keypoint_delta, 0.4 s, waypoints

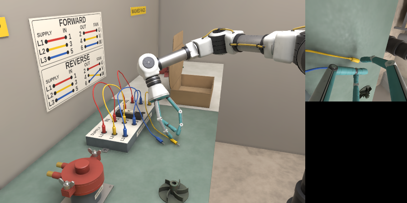R 76 481 794, 33 84 -43, 51 -55 -67, 32, tips 0 28 181, 18 10 200, -17 10 200. Base. Camera 514, 0 40 92, 100 0 0

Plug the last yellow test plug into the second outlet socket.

R499526503496502502500498495t500500500i500499500m499499500 B500500500
